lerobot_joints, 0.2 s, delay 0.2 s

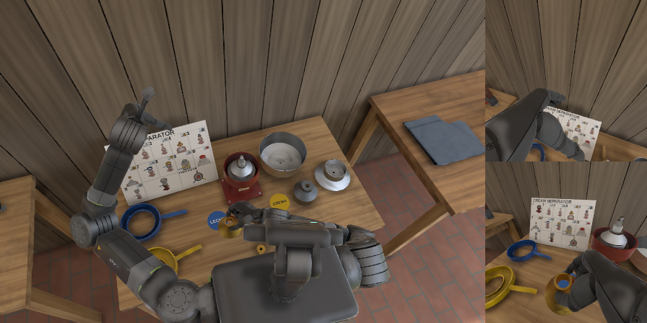R joints 22 27 -60 127 13 -65 78, 319 55 931, -7 60 -80, 99 12 0, 21, tips 15 20 124, 15 68 125, 7 45 63, -10 42 56, -22 42 51. L joints 80 40 -31 107 50 -108 90, 520 232 1336, 41 -49 -77, -76 -64 0, 96, tips 15 12 123, 21 -106 124, 4 -106 125, -13 -107 122, -28 -104 102. Torso joints 377. Base. Camera -122 126 2040, 52 -13 -84, -23 -97 1
{"right_j1.pos": 21.8, "right_j2.pos": 27.1, "right_j3.pos": -59.7, "right_j4.pos": 127.2, "right_j5.pos": 12.8, "right_j6.pos": -65.4, "right_j7.pos": 78.3, "right_grip.pos": 22, "right_thumb_x.pos": 15.3, "right_thumb_y.pos": 20.5, "right_thumb_z.pos": 124.4, "right_index_x.pos": 14.6, "right_index_y.pos": 68.1, "right_index_z.pos": 125.4, "right_middle_x.pos": 6.7, "right_middle_y.pos": 45.5, "right_middle_z.pos": 62.5, "right_ring_x.pos": -9.8, "right_ring_y.pos": 42.4, "right_ring_z.pos": 56.2, "right_little_x.pos": -22.0, "right_little_y.pos": 41.9, "right_little_z.pos": 50.7, "left_j1.pos": 80.4, "left_j2.pos": 40.4, "left_j3.pos": -30.6, "left_j4.pos": 107.2, "left_j5.pos": 50.4, "left_j6.pos": -107.9, "left_j7.pos": 90.2, "left_grip.pos": 100, "left_thumb_x.pos": 15.0, "left_thumb_y.pos": 12.0, "left_thumb_z.pos": 123.1, "left_index_x.pos": 21.1, "left_index_y.pos": -105.6, "left_index_z.pos": 124.2, "left_middle_x.pos": 4.0, "left_middle_y.pos": -106.2, "left_middle_z.pos": 125.3, "left_ring_x.pos": -12.6, "left_ring_y.pos": -106.9, "left_ring_z.pos": 121.5, "left_little_x.pos": -28.1, "left_little_y.pos": -104.4, "left_little_z.pos": 102.2, "t1.pos": 377.2, "forward.pos": 0.0, "left.pos": 0.0, "turn_left.pos": 0.0}

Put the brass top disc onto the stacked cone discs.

{"right_j1.pos": 29.9, "right_j2.pos": 22.4, "right_j3.pos": -51.4, "right_j4.pos": 130.9, "right_j5.pos": 15.7, "right_j6.pos": -83.0, "right_j7.pos": 84.2, "right_grip.pos": 6, "right_thumb_x.pos": 16.5, "right_thumb_y.pos": 40.9, "right_thumb_z.pos": 119.5, "right_index_x.pos": 17.6, "right_index_y.pos": 48.3, "right_index_z.pos": 119.6, "right_middle_x.pos": 6.7, "right_middle_y.pos": 45.6, "right_middle_z.pos": 62.5, "right_ring_x.pos": -9.9, "right_ring_y.pos": 42.6, "right_ring_z.pos": 56.1, "right_little_x.pos": -21.6, "right_little_y.pos": 42.0, "right_little_z.pos": 50.6, "left_j1.pos": 80.4, "left_j2.pos": 40.4, "left_j3.pos": -30.6, "left_j4.pos": 107.2, "left_j5.pos": 50.4, "left_j6.pos": -107.8, "left_j7.pos": 90.2, "left_grip.pos": 100, "left_thumb_x.pos": 15.0, "left_thumb_y.pos": 11.9, "left_thumb_z.pos": 123.1, "left_index_x.pos": 21.1, "left_index_y.pos": -105.6, "left_index_z.pos": 124.2, "left_middle_x.pos": 4.0, "left_middle_y.pos": -106.2, "left_middle_z.pos": 125.3, "left_ring_x.pos": -12.6, "left_ring_y.pos": -106.9, "left_ring_z.pos": 121.5, "left_little_x.pos": -28.1, "left_little_y.pos": -104.4, "left_little_z.pos": 102.2, "t1.pos": 377.4, "forward.pos": -0.1, "left.pos": 0.2, "turn_left.pos": 0.0}
